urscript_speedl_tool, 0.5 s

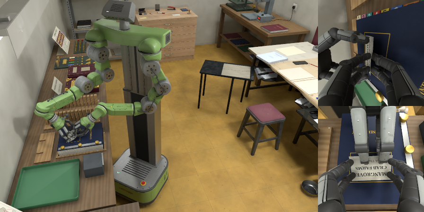R -599 1138 1283, 50 86 11, 21 0 -98, 80, tips 18 -48 147, 18 48 146, -18 48 147, -18 -48 146. L -568 1141 1283, -74 65 -18, 63 76 15, 0, tips 18 5 146, 18 -7 146, -18 -7 146, -18 4 146. Base. Camera 1208, -1 58 81, 100 1 0

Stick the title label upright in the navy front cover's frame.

speedl(in_tool([-0.003, 0.001, 0.012, 0.00, 0.01, 0.00]), a=5) # right
rq_move(92) # right
set_thumb([0.000, 0.000, 0.000]) # right
set_index([0.000, 0.000, 0.000]) # right
set_middle([0.000, 0.000, 0.000]) # right
set_ring([0.000, 0.000, 0.000]) # right
speedl(in_tool([0.000, 0.000, -0.001, 0.00, 0.00, 0.00]), a=5) # left
rq_move(255) # left
set_thumb([0.000, 0.004, 0.002]) # left
set_index([0.000, -0.006, 0.003]) # left
set_middle([0.000, -0.008, 0.004]) # left
set_ring([0.000, 0.006, 0.003]) # left
set_base([0.000, 0.000, 0.000])
